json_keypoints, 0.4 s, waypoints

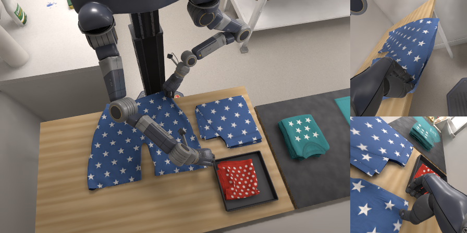R 593 43 877, 0 -1 -100, 18 98 -1, 42, tips 15 19 124, 21 75 125, 4 75 125, -12 76 121, -28 77 109. L 181 17 828, 8 -15 -98, -46 87 -17, 0, tips 15 -42 124, 22 -52 126, 4 -48 126, -13 -47 122, -28 -49 110. Base. Camera 746 -157 1852, -37 15 -92, 34 94 1
{"right": {"points": [592.7, 44.1, 997.3, 587.2, 13.1, 877.5, 598.0, 73.7, 877.1], "thumb": [15.2, 18.6, 124.3], "index": [20.8, 75.3, 125.2], "middle": [3.8, 75.0, 125.2], "ring": [-12.4, 75.6, 121.4], "little": [-27.8, 77.2, 108.9]}, "left": {"points": [170.9, 35.0, 946.4, 175.9, 25.3, 826.5, 185.1, 7.8, 829.9], "thumb": [15.4, -42.5, 124.1], "index": [21.6, -52.0, 126.2], "middle": [3.8, -47.7, 125.9], "ring": [-12.9, -47.2, 121.5], "little": [-28.0, -49.0, 109.6]}, "base": [0.0, 0.0, 0.000]}

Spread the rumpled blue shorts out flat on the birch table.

{"right": {"points": [589.6, 49.7, 983.9, 584.5, 17.0, 864.5, 594.7, 77.7, 863.3], "thumb": [15.4, 18.0, 124.3], "index": [20.6, 75.7, 125.1], "middle": [3.8, 75.7, 125.5], "little": [-27.7, 77.3, 108.9]}, "left": {"points": [170.8, 35.1, 946.3, 175.6, 25.7, 826.3, 185.0, 7.7, 829.9], "thumb": [21.4, -81.4, 99.6], "index": [18.2, -25.9, 112.9], "middle": [4.9, -35.1, 118.4], "ring": [-12.8, -48.0, 121.4], "little": [-27.1, -49.9, 109.5]}}
